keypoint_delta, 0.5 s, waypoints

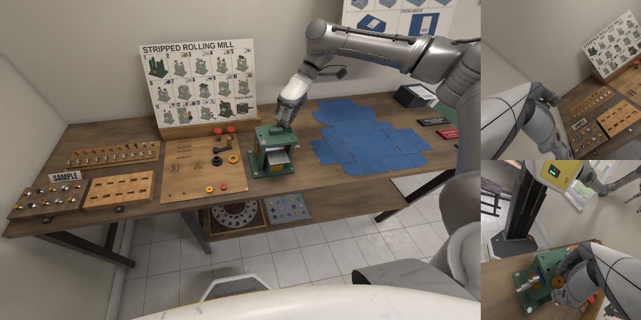R 167 424 510, -1 100 1, -74 0 -67, 25, tips 15 30 134, 25 70 135, 7 71 135, -11 44 71. L -569 154 219, 0 100 0, 16 0 -99, 104, tips 9 10 133, 25 -112 135, 6 -113 135, -11 -113 131. Base. Head -9 51. Camera 599, 0 78 62, 100 0 0

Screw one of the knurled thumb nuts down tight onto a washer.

R498500500478500490528500507t501515497i499491499m500492498r500500497 L499500500500501499500501499 B500500500
